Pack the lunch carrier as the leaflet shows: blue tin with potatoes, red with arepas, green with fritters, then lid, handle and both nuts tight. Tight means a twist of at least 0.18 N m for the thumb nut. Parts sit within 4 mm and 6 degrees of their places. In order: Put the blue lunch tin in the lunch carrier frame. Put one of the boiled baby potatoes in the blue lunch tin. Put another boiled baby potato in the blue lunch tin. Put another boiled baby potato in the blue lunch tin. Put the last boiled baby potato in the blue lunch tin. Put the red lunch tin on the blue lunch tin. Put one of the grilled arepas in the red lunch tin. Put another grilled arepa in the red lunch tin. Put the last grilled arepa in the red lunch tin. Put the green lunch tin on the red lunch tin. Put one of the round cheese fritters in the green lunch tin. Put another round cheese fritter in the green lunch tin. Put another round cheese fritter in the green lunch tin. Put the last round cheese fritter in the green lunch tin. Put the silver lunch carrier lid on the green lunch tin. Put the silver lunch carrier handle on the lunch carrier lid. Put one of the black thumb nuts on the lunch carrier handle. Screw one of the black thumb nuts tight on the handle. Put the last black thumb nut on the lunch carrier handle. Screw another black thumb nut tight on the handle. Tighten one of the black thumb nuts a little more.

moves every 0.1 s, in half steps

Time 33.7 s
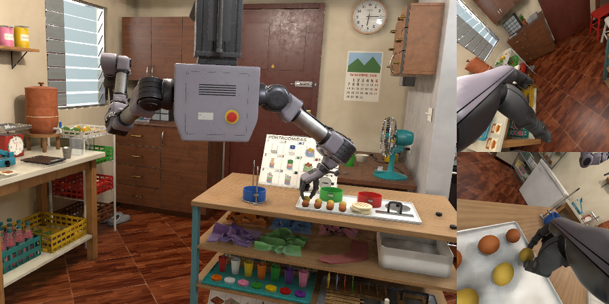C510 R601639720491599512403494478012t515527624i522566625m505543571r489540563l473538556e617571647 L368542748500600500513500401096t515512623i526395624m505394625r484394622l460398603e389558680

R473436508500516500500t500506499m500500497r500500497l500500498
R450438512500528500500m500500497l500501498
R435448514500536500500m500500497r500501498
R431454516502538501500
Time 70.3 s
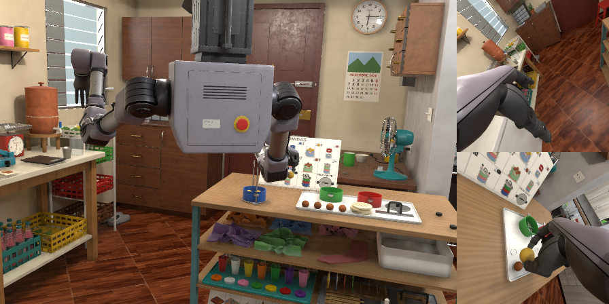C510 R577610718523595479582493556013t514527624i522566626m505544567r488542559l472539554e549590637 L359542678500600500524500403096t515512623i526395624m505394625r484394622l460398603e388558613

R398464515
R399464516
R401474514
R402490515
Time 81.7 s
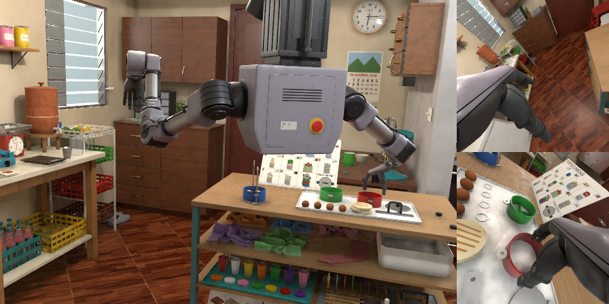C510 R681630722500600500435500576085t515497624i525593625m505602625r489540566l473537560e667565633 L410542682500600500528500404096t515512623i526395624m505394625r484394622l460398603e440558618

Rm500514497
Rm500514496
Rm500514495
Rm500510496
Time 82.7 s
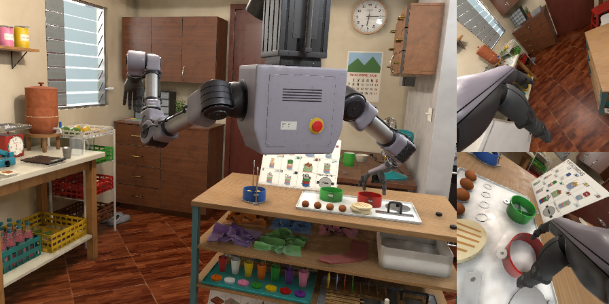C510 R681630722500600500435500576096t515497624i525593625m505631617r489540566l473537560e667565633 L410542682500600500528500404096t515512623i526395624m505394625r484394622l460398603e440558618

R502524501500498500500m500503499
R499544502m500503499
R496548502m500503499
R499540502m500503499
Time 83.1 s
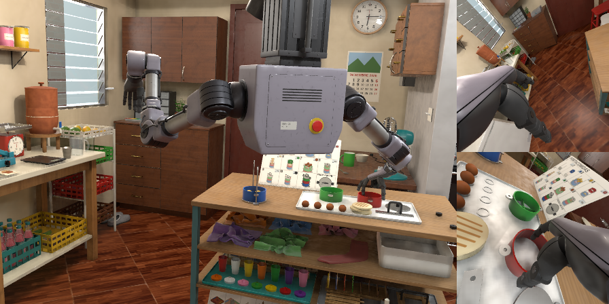C510 R681637722500600500434500575096t515497624i525593625m505634616r489540566l473537560e663568637 L410542682500600500528500404096t515512623i526395624m505394625r484394622l460398603e440558618

R500524500m500503499
hold
Rm500501500
hold
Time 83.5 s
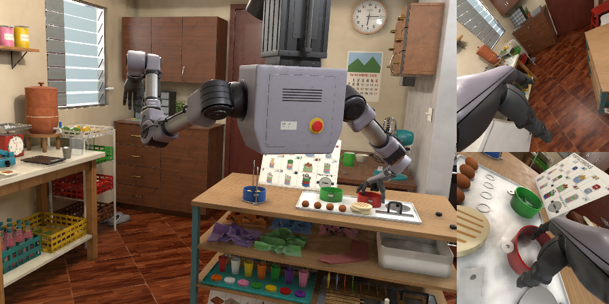C510 R681640722500600500434500575096t515497624i525593625m505638615r489540566l473537560e661569638 L410542682500600500528500404096t515512623i526395624m505394625r484394622l460398603e440558618

Rt500514500m500491505
Rt500515500m500486507
Rm500486507
Rt500507500m500486506
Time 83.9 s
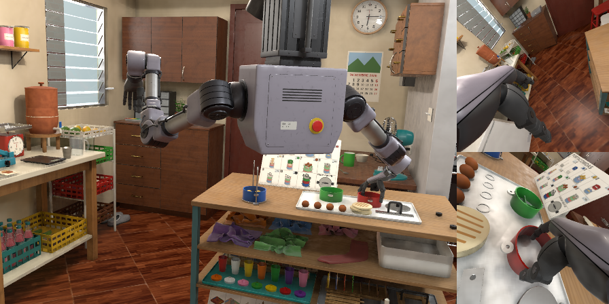C510 R680640722500600500434500575089t515506624i525593625m505628620r489540566l473537560e661569638 L410542682500600500528500404096t515512623i526395624m505394625r484394622l460398603e440558618

Rt500508501m500486506
Rt500509502m500486506
Rt500513502m500485505
hold
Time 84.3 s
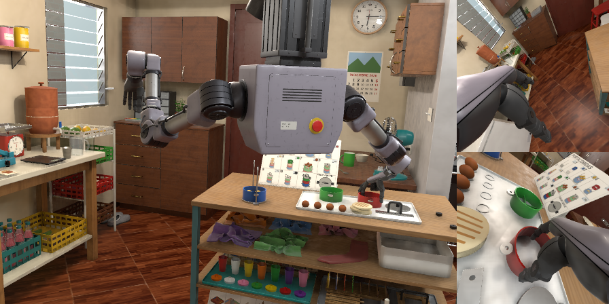C510 R681639723500600500434500575089t514505626i525593625m505625621r489540566l473537560e661569638 L410542682500600500528500404096t515512623i526395624m505394625r484394622l460398603e440558618

Rt499515501m500486505
Rt499517500
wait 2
R500474500
R497444501
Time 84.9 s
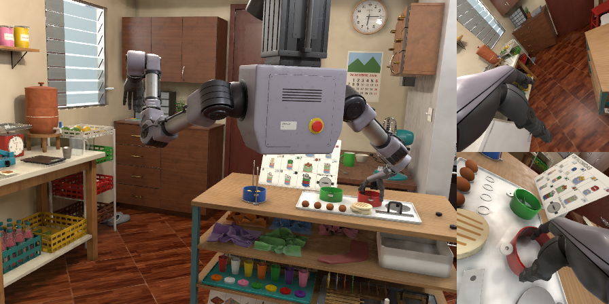C510 R680636722500600500434500575089t513505626i525593625m505626621r489540566l473537560e662568637 L410542682500600500528500404096t515512623i526395624m505394625r484394622l460398603e440558618

R479420502500498500500
R450416502500496500500
R418436499499494502500
R399458499501492503500
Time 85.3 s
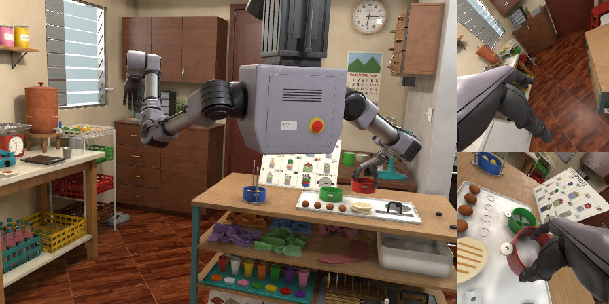C510 R668621723501600500432501573089t513505626i525593625m505626621r489540566l473537560e671564629 L410542682500600500528500404096t515512623i526395624m505394625r484394622l460398603e440558618

R386470500501490503500
R388470501500492500500
R388470501500492500500
R388470501501492503500
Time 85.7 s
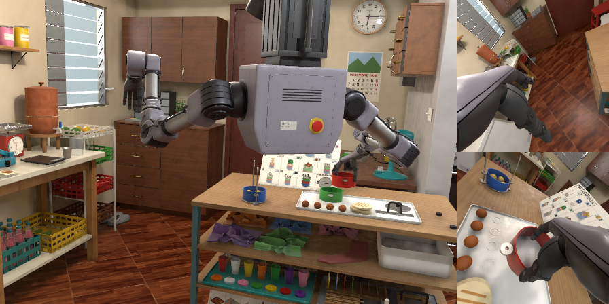C510 R645615723501600500427501569089t513505626i525593625m505626621r489540566l473537560e669568627 L410542682500600500528500404096t515512623i526395624m505394625r484394622l460398603e440558618

R390470502501490503500
R387468502502490501500
R387470502500492500500
R388470501500492500500
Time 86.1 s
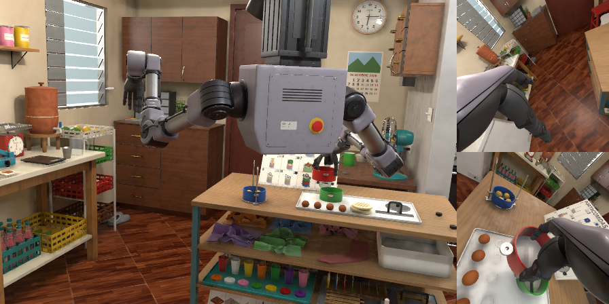C510 R621609723500600500423500564089t513505626i525593625m505626621r489540566l473537560e657579631 L410542682500600500528500404096t515512623i526395624m505394625r484394622l460398603e440558618

R388470501500492500500
R388470501500492500500
R390470502499492502500
R387468502499490502500
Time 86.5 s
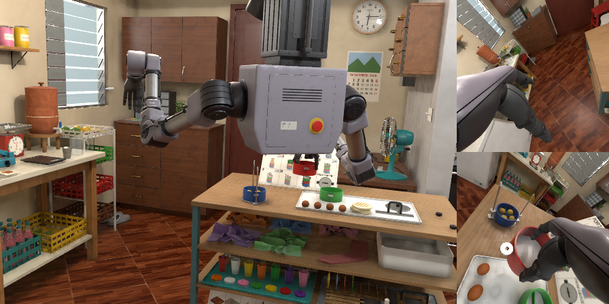C510 R598603723500600500420500560089t513505626i525593625m505626621r489540566l473537560e635589639 L410542682500600500528500404096t515512623i526395624m505394625r484394622l460398603e440558618

R387470502500490500500
R386470500500492500500
R386470500500492500500
R390470502500490500500
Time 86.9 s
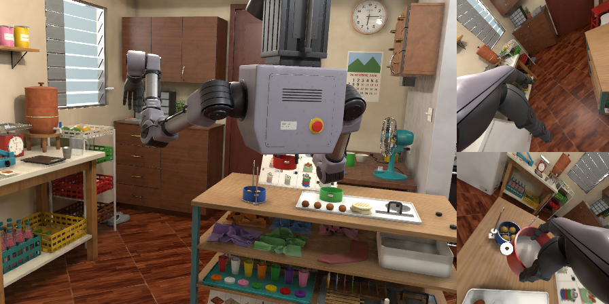C510 R574597724500600500416500554089t513505626i525593625m505626621r489540566l473537560e608592645 L410542682500600500528500404096t515512623i526395624m505394625r484394622l460398603e440558618

R387468502500490500500
R390470502500492500500
R393470500501492498500
R401474500501492498500
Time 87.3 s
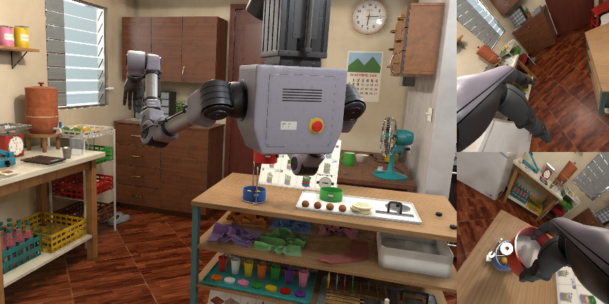C510 R551591724501600500413501549089t513505626i525593625m505626621r489540566l473537560e582586648 L410542682500600500528500404096t515512623i526395624m505394625r484394622l460398603e440558618

R427490501
R458508501502498501500
R483512500
hold
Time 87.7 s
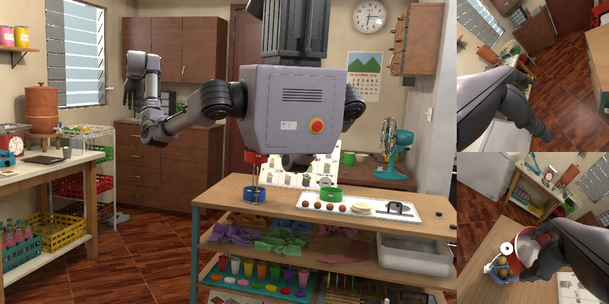C510 R543592724501600500412501548089t513505626i525593625m505626621r489540566l473537560e573583647 L410542682500600500528500404096t515512623i526395624m505394625r484394622l460398603e440558618

hold
hold
R500520500499500502500
R500542500496500502500
R501550498
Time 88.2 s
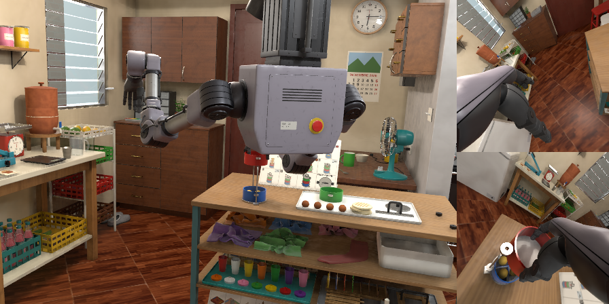C510 R543596724500600499412500548089t513505626i525593625m505626621r489540566l473537560e574585646 L410542682500600500528500404096t515512623i526395624m505394625r484394622l460398603e440558618

R500538500
R500520500
hold
hold
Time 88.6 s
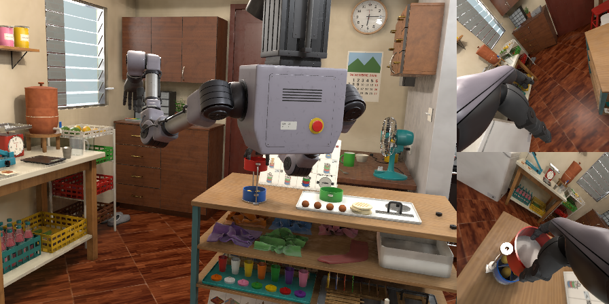C510 R543601724500600498412500548089t513505626i525593625m505626621r489540566l473537560e575587644 L410542682500600500528500404096t515512623i526395624m505394625r484394622l460398603e440558618

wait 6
R500502500
R500504500501502498500
R500508500
R497510501
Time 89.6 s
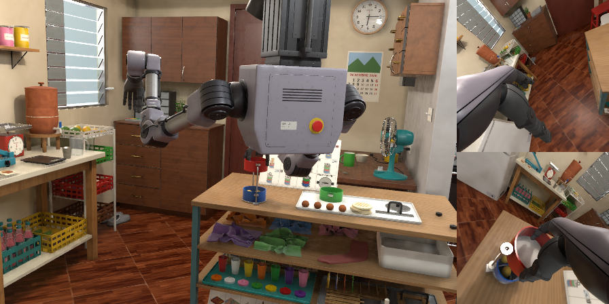C510 R543602724501600499413501548089t513505626i525593625m505626621r489540566l473537560e575587644 L410542682500600500528500404096t515512623i526395624m505394625r484394622l460398603e440558618

R499512502
R500512500
hold
hold
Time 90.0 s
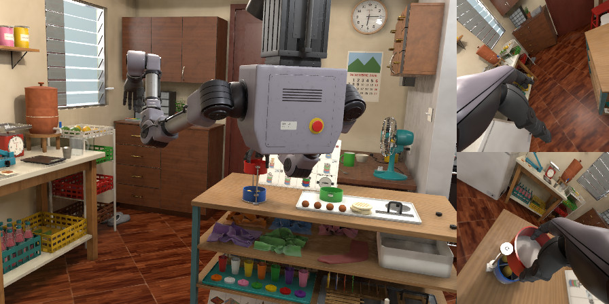C510 R543605724501600499412501548089t513505626i525593625m505626621r489540566l473537560e575588643 L410542682500600500528500404096t515512623i526395624m505394625r484394622l460398603e440558618

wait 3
R499498502
R497498501
hold
hold
